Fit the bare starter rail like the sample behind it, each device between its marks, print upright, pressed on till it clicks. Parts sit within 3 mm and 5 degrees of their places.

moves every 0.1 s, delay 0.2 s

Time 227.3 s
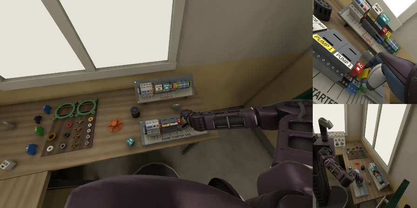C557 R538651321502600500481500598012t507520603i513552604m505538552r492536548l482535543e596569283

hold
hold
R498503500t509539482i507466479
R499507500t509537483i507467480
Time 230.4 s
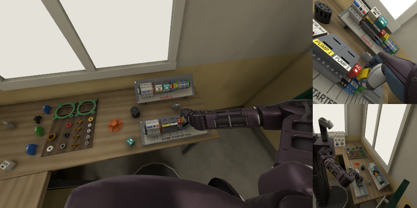C557 R538648321502600501480500598013t508520603i513552605m505538552r492536548l482535543e597568282

hold
hold
R499501499501501498500e497498504
R499501499501502496500e495501505
R498502499501503494500
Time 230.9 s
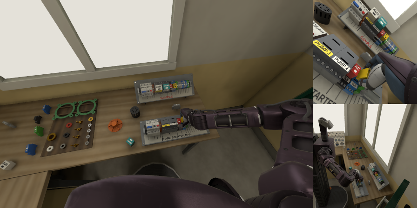C557 R538647321502600501480500598013t508520603i513552605m505538552r492536548l482535543e597567282

R498502499501503494500
R498502499502503494500
R498502499502502494500
R498502499501502494500
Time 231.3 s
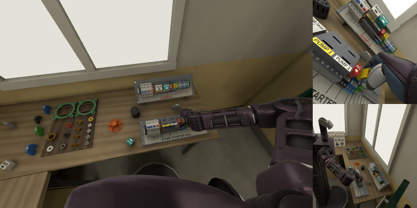C557 R538648321509600502484499599013t508520603i513552605m505538552r492536548l482535543e595568285

R498502499501503494500
R498502500501503494500
R498502500501502495500t507534486
R499500500501501497500
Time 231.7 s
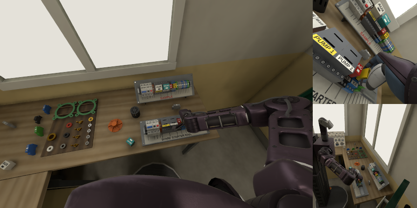C557 R538649321517598503488499599013t508520603i513552605m505538552r492536548l482535543e591570287

R499500499
hold
hold
hold
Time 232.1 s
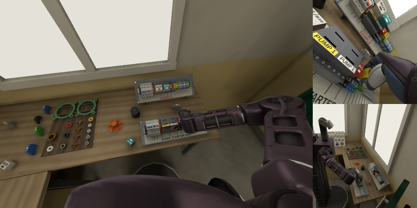C557 R538650321521598504489498599012t505520603i513552605m505538552r492536548l482535543e589572289

R499500500500502500500e497498503
R498501500500503500500
R498502500
R499502500500501500500
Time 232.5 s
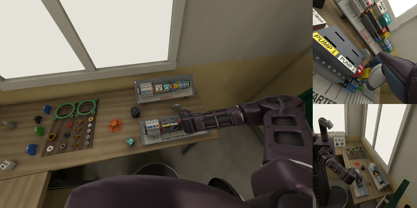C557 R538650321521598504490498600012t505520603i513552605m505538552r492536548l482535543e589572289

R499502500t511533487
R499502499
R499503499
R499504500
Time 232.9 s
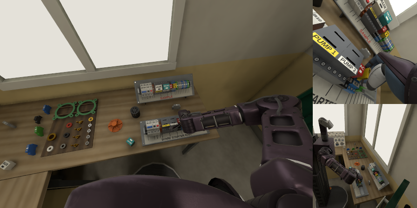C557 R537651321521598504492498600012t505520603i513552605m505538552r492536548l482535543e588572290

R499505500
R499506499
hold
R499506500
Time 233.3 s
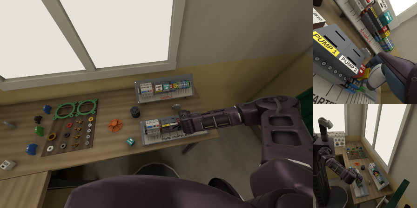C557 R538651321521598504492498600012t505520603i513552605m505538552r492536548l482535543e588573290

hold
R499506499t512534487
hold
hold
R499508499
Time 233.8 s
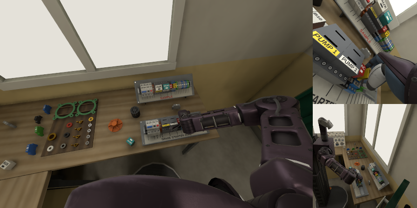C557 R537651322521598504492497600012t505520603i513552605m505538552r492536548l482535543e588573290

R499509499
R500510499t511534486
R500511500
hold
R500509499
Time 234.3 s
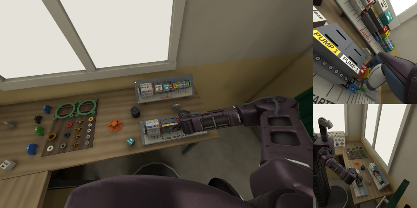C557 R538652322521598504492497600012t504520603i513552605m505538552r492536548l482535543e588573290

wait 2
R500509499
R500510499
R500512499
R500513500
